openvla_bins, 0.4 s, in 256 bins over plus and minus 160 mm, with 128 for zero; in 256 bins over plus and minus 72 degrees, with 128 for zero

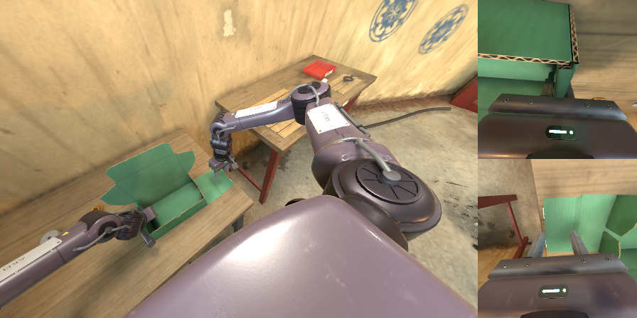R -81 67 768, -7 65 75, -73 48 -49, 50. L -392 245 672, -29 22 93, -80 48 -36, 12. Base. Head -38 53. Camera 707, 0 -60 -80

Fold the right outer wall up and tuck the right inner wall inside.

128 143 152 127 133 134 115 128 128 128 128 128 128 28 128 128 128 128 128
